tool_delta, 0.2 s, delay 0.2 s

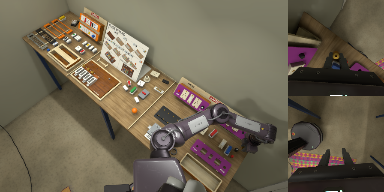R 452 1137 -267, 0 100 1, 74 0 -67, 37. L 615 1196 381, 0 100 0, -19 0 -98, 20. Base. Camera 1270, 0 85 53, 100 0 0

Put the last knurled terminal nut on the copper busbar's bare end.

R500500500 L444505465501499442480 B500500500
